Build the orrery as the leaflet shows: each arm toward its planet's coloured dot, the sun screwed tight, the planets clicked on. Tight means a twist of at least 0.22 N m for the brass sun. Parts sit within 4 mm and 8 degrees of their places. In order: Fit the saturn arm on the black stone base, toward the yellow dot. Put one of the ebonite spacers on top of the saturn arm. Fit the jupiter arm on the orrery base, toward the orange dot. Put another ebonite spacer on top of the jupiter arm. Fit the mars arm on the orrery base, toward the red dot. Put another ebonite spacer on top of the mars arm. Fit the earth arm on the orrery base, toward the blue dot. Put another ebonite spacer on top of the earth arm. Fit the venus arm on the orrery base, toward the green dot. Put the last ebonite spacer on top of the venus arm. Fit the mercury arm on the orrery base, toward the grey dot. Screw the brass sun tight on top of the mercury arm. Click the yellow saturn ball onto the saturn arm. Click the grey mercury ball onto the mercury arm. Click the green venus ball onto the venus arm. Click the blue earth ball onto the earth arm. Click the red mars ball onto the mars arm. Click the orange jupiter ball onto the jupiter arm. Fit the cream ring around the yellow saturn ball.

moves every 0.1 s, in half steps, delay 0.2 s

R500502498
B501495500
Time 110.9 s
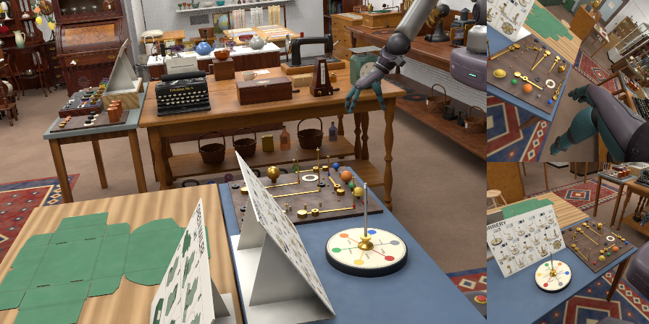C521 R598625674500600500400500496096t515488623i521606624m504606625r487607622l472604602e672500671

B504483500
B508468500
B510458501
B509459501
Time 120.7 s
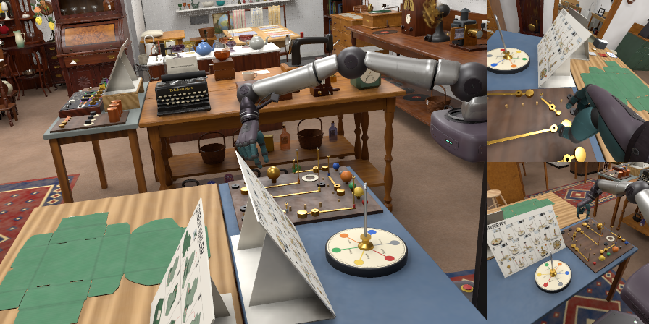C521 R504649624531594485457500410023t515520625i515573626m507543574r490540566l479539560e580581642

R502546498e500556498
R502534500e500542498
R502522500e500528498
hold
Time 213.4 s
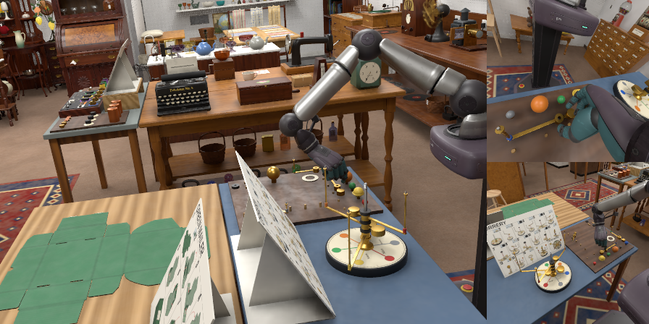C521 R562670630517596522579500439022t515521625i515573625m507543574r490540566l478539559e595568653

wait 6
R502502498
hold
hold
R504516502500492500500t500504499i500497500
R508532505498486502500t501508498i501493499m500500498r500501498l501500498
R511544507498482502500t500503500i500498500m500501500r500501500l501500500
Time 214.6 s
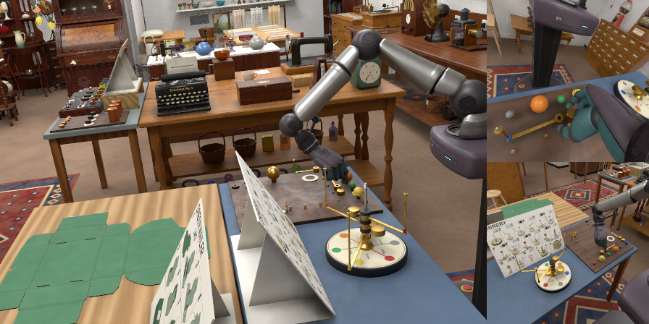C521 R562670629517596522580500440022t515521625i515573625m507543574r490540566l478539559e595568653

R511542507498484502500t500505499i500495499m500500498r500500499l501500499
R506530506500488500500t500499500i500499500m500500501r500500501l500500501
R504518504t500498500i500501500l500500501
Rr500500501
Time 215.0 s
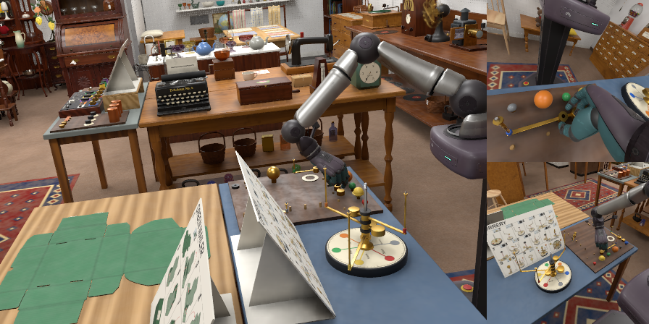C521 R564676630515596523585500447013t515527623i515568625m507543573r490540565l479539558e593571653

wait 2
Rt500504500i500497500
hold
Ri500497500
Rt500503500i500497500
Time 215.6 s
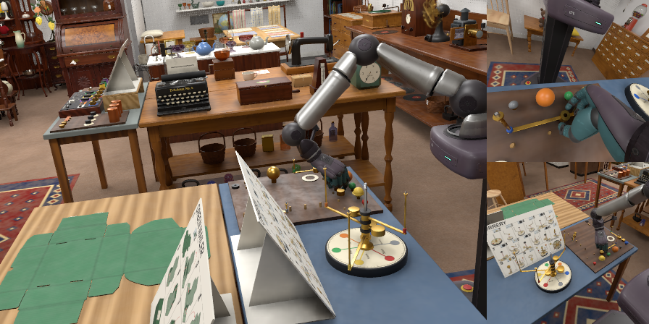C521 R564677631515596523585500448015t515526624i515569625m507543574r490540566l479539559e593572653

Ri500497500
Rt500503500i500497500
Rt500498500i500497500
Ri500497500
Ri500496500
Rt500503500i500498500
Rt501508498i501495498m500500498r500500498l500500498
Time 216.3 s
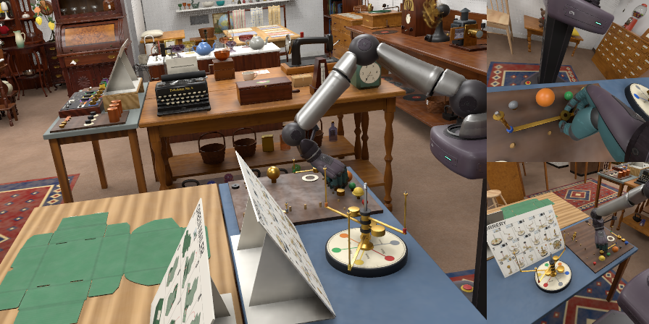C521 R564677631515596523585500448011t515527624i516563625m507543574r490540566l479539559e593572653

Rt501512498i501491497m500500497r500500497
R502496500t501511497m500500497l501500497
R502472496i501491497m500500497r500500497
R501442490500502500500t500510498i501490497m500500497r500500497l501501498
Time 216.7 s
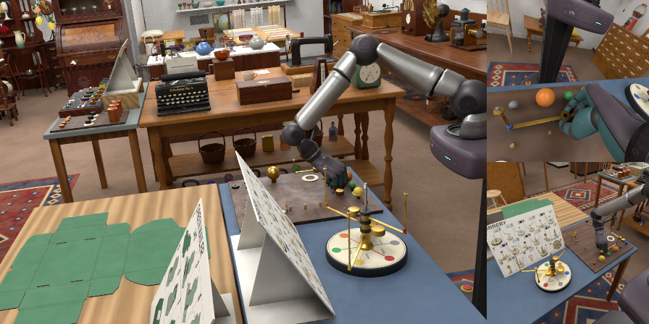C521 R564677631515596523585500448007t515530624i515562625m507543571r490540564l479539557e593572653

R502410470500506502500m500500497l500500498
R502388446500512500500m500500497r500500497l500500498
R502382420500516500500
R501386402500520500500t501510497m500500497r500500497l500501498
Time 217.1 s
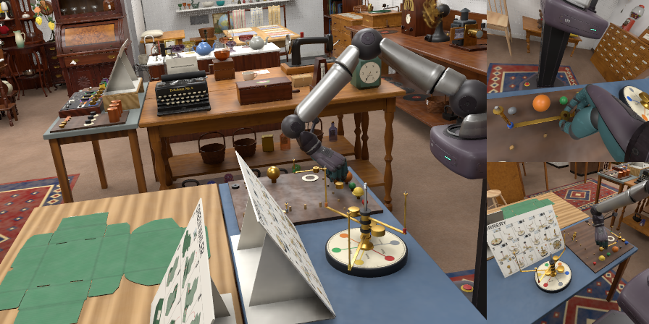C521 R564666627515596523584500446007t515530624i515562625m507544568r490540561l479539555e596564652

R503390392500520500500
R502394388500522500500m500500497r500501498l500501498
R504396385500522500500
R502400384500524500500
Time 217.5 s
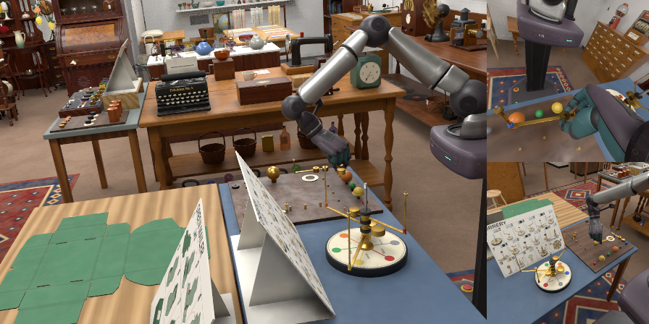C521 R564648611517596522578501437007t515531624i515562625m507544565r490540558l479540553e600555645

R504406377500524500500m500501499r499501499l500501499
R503412373498526498500
R503424367498526498500
R502434362498528500500r500501499
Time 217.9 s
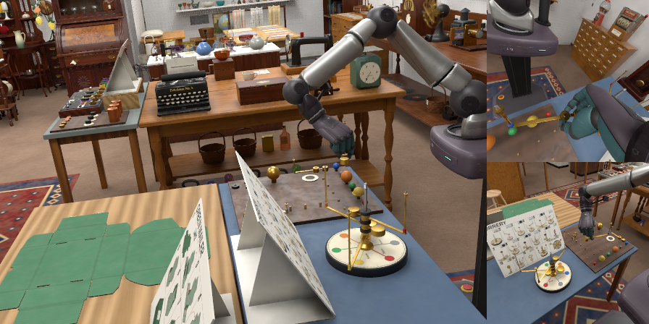C521 R564633592519596520569501428008t515531624i515562625m507544563r490542557l478541551e603548638

R502448356500528500500
R504460353500530500500
R504474351500530500500
R504484349498532500500
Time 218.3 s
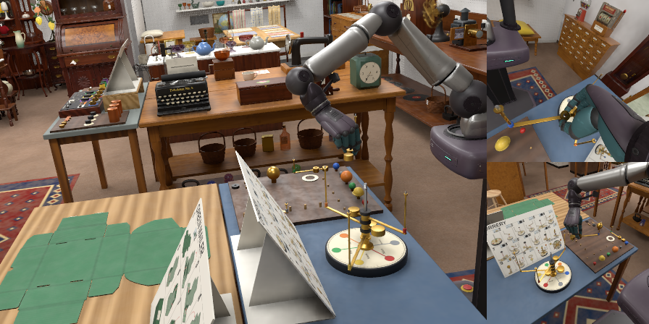C521 R564624570523596517558501418008t515531624i515562625m507545563r490542556l478542551e602546630

R504492349498530500500
R504498353498530500500
R504508381500524502500
R502514416500518502500
